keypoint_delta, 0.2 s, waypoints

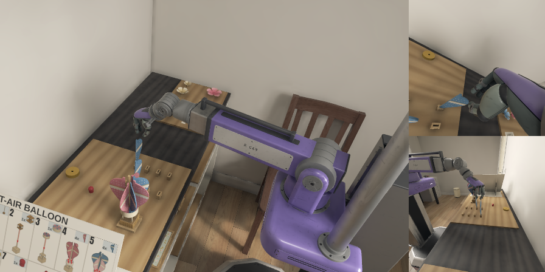R -140 828 1012, -2 100 8, -79 -7 61, 18, tips 15 31 122, 24 64 123, 6 64 123, -9 31 78, -19 32 71. Base. Camera 1026, 8 63 78, 99 -13 0

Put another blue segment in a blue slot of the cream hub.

R489508499517499512500501502t500500500i500500500m500500500r500500500l500501500
